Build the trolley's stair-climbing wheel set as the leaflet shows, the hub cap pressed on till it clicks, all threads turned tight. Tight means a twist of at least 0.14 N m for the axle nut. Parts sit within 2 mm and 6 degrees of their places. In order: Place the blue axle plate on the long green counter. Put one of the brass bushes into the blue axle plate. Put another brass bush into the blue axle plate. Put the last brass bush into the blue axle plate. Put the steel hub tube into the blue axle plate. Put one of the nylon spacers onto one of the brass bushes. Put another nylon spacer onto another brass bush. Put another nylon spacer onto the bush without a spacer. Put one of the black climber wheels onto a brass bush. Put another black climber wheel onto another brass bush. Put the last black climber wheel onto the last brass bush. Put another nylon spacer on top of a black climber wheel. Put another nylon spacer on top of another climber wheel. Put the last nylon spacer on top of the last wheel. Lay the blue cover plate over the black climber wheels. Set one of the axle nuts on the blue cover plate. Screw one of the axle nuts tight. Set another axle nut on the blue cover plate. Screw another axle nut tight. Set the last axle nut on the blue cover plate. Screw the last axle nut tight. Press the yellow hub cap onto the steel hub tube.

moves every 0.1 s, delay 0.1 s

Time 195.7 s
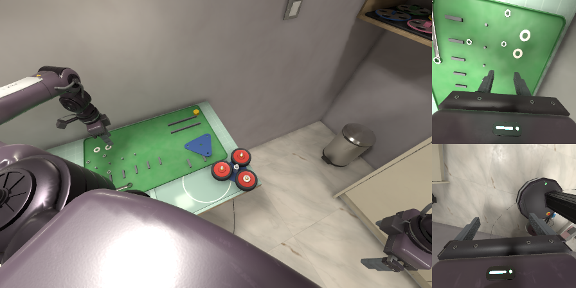C555 R600629260500600500430500429110e622535194 L381650361501600499450501587044e383555291 E530554

L474515506
L486516503
L495509500
L499502499
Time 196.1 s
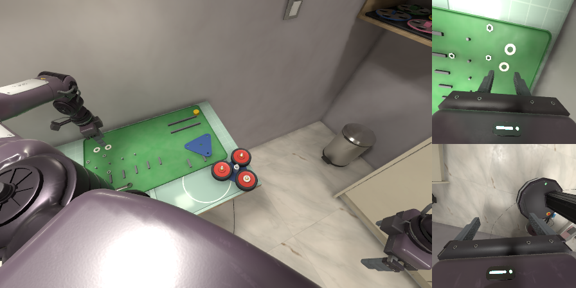C555 R600629260500600500430500429110e622535194 L371657364500600499451501587044e387554299 E530554

hold
hold
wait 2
L502499498
L503498498
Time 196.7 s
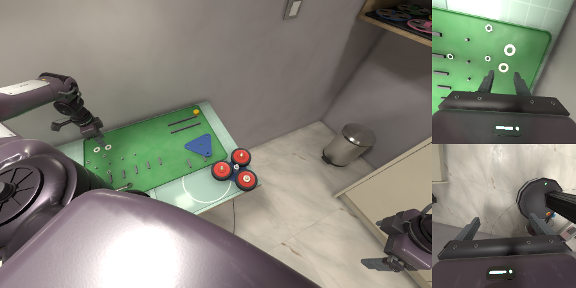C555 R600629260500600500430500429110e622535194 L371657364500600500450500587044e387554299 E530554

L502498498
hold
hold
hold
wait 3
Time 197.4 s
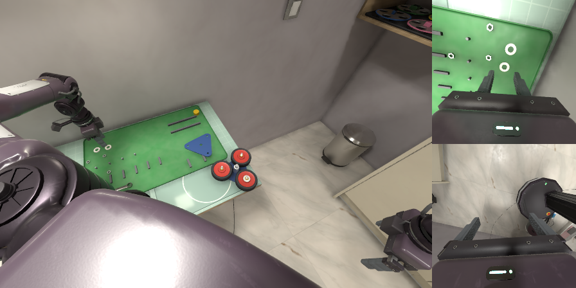C555 R600629260500600500430500429110e622535194 L372657364500600500450500587044e387554299 E530554

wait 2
L500498498
hold
L500499499
hold
L500501499
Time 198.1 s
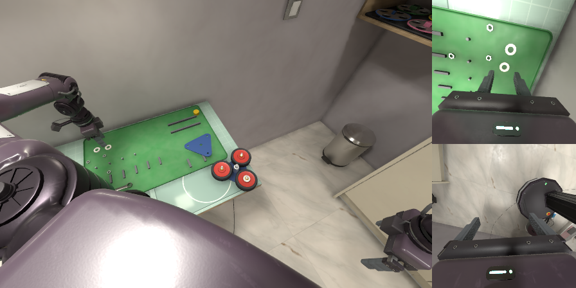C555 R600629260500600500430500429110e622535194 L371657364500600500450500587044e387554299 E530554

L500509498
L500517497
L500520498
L500519499
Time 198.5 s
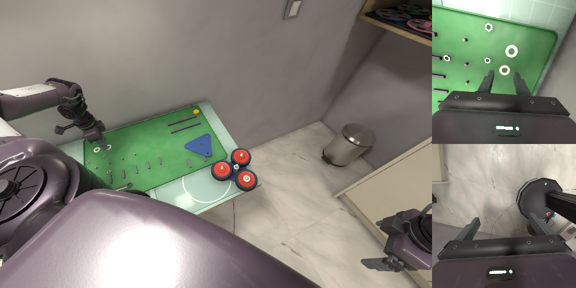C555 R600629260500600500430500429110e622535194 L371662363500600500450500587044e388555301 E530554

L500514499
L500508498
L501503498
hold
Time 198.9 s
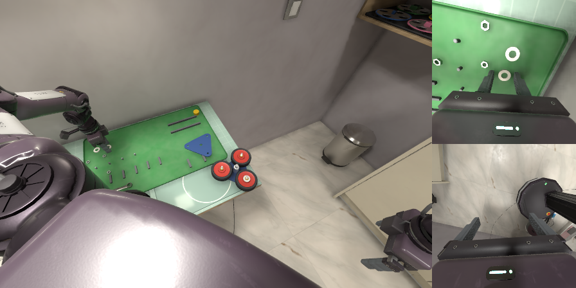C555 R600629260500600500430500429110e622535194 L371668363500600500450500587044e390555304 E530554

L501499499
L500499499500500500460
L500499499500500500460
L500499499500500500460
hold
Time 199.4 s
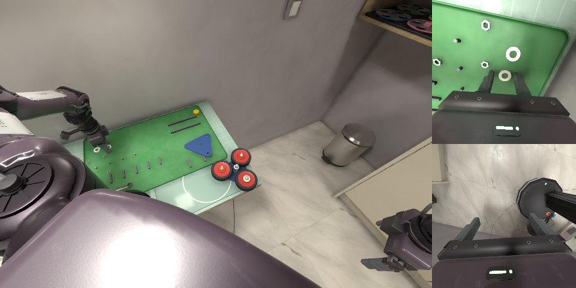C555 R600629260500600500430500429110e622535194 L371669363500600500450500587044e390555304 E530554

hold
hold
hold
L501499499500500500465
hold
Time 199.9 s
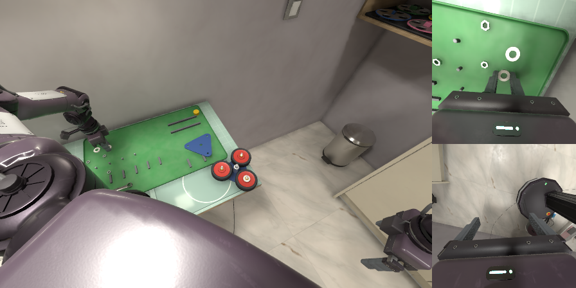C555 R600629260500600500430500429110e622535194 L371669363500600500450500587025e390555304 E530554

hold
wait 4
L500485498
L502469498
L508459497
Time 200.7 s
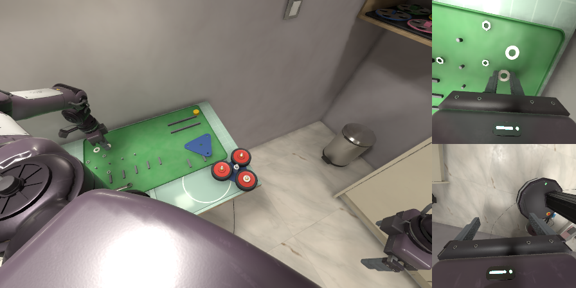C555 R600629260500600500430500429110e622535194 L371664363500600500450500587025e389555303 E530554

L518457496500500500500
L533467495
L547481494
L553492494
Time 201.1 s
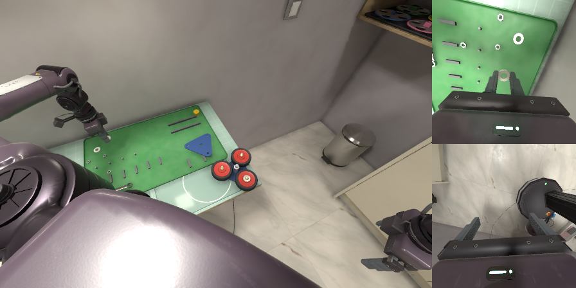C555 R600629260500600500430500429110e622535194 L382649362500600500450500587025e384554294 E530554

L554496493
L554498492
L554498493
L555498493
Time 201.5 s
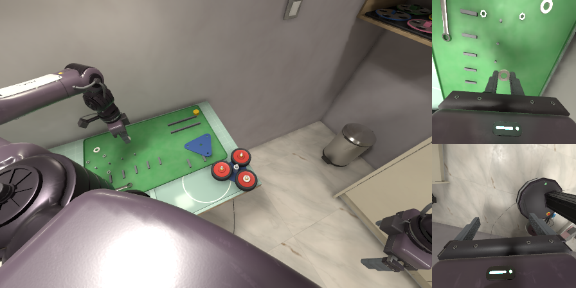C555 R600629260500600500430500429110e622535194 L406648359500600500450500587025e384554293 E530554

L554498493
L554498493
L554497493
L554497493
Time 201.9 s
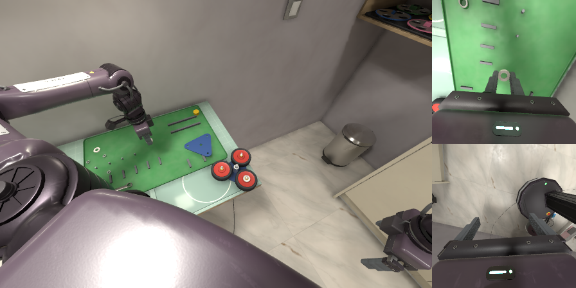C555 R600629260500600500430500429110e622535194 L430647357500600500450500587025e388553300 E530554

L554498493
Re500500502 L554498493e526495531
L554498493e530493531
L554497494
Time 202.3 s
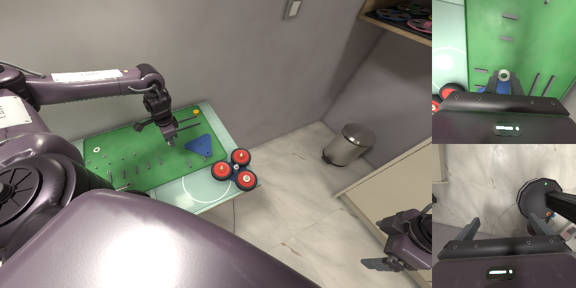C555 R600629260500600500430500429110e621535194 L455646354500600500450500587025e397552313 E530554

L553498492
L553498493
L554498493
L553498493
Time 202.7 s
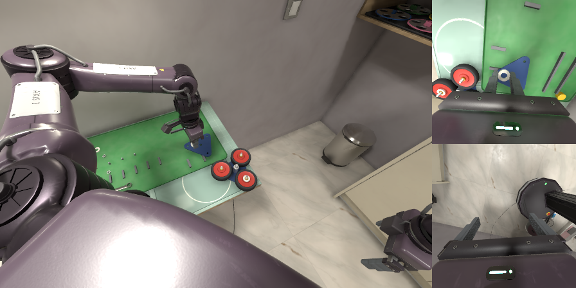C555 R600629260500600500430500429110e621535194 L479646351500600500450500587025e412551325 E530554

L553498493e546497520
L554498494
L554497494e552496513
L552498493e551498509
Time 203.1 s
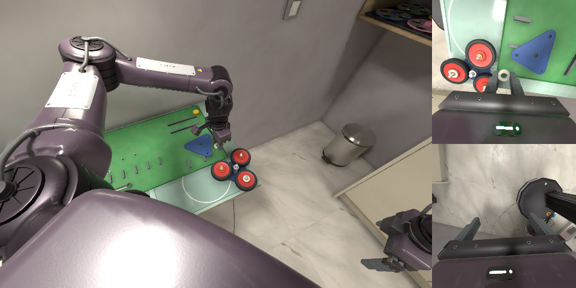C555 R600630260500600500430500429110e621535194 L503645349500600500450500587025e432550334 E530554

L550499493e550496505
L541506494e546496501
L530510497e535503499
L515513498e520506499
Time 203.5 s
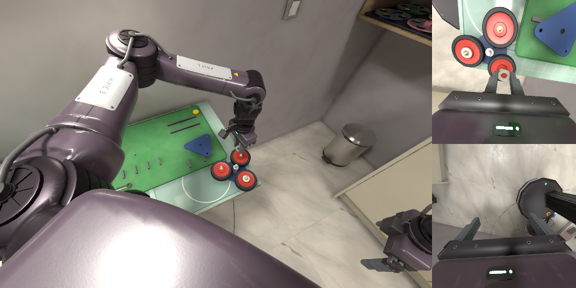C555 R600630260499600500430500429110e621535194 L523647346499600500451500587025e454548336 E530554

L503514499e509508499
L498512500
L498509500
L498505499
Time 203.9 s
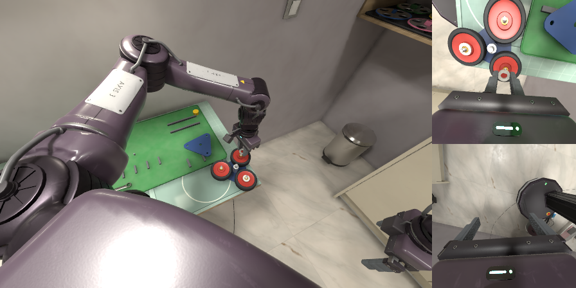C555 R600629260499600500430500429110e621535193 L526652346500600500450500587025e459551336 E530554

hold
hold
L499499500
hold
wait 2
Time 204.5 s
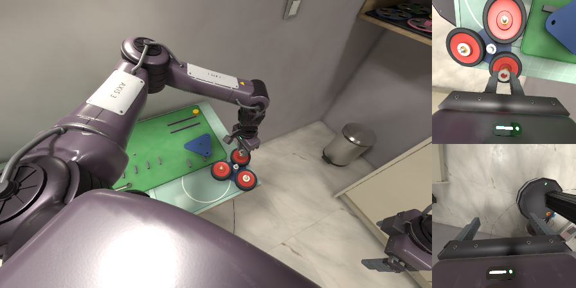C555 R600629260499600500430500429110e621535193 L526653346500600500450500587025e459552336 E530554

hold
hold
hold
L497500500
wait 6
L499502501
L498505502
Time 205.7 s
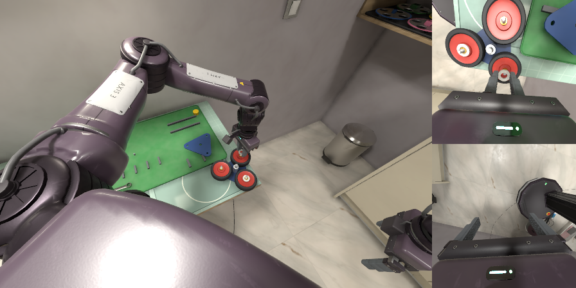C555 R600629260499600500430500429110e621535193 L525653346500600500450500587025e459552336 E530554

L498509501502500497500
L499510500504500493500
L497508499504500493500
L497505499503500494500
